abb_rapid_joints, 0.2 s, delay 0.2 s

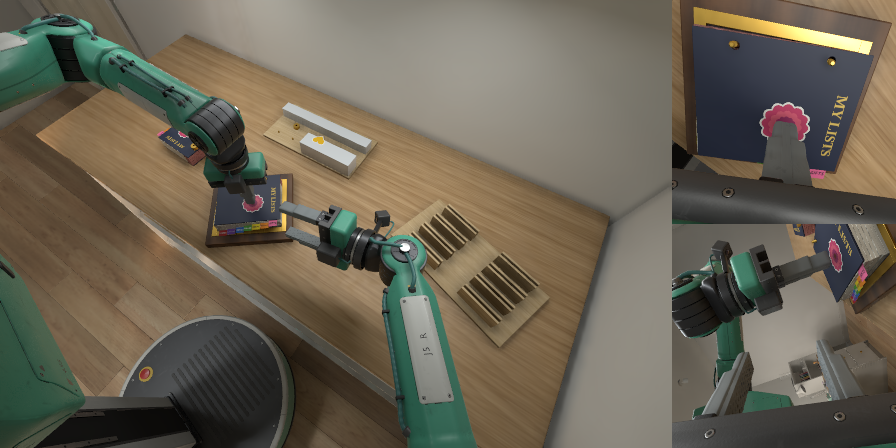R joints 48 48 -69 100 -31 60 5, 476 -73 169, -32 94 -9, -12 -14 -98, 60. L joints 70 33 -88 114 71 -88 129, 478 90 77, 0 -1 -100, 75 -67 1, 0. Torso joints 664. Base. Camera 344 -337 659, 33 36 -87, 70 -71 -3
T_ROB_R: MoveAbsJ [47.9,47.7,-68.5,100.4,-31.4,59.6,5.0], vmax, fine, tool0;
T_ROB_R: g_MoveTo 59.5;
T_ROB_L: MoveAbsJ [69.8,33.3,-88.3,113.7,70.6,-87.7,128.7], vmax, fine, tool0;
T_ROB_L: g_MoveTo 0.0;
Set_torso [663.7];
Set_base [0.0,0.0,0.0];

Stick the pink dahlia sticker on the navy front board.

T_ROB_R: MoveAbsJ [47.9,47.7,-68.5,100.3,-31.4,59.7,5.0], vmax, fine, tool0;
T_ROB_L: MoveAbsJ [68.5,33.2,-89.1,112.8,69.0,-86.5,128.1], vmax, fine, tool0;
Set_base [0.0,0.1,0.0];
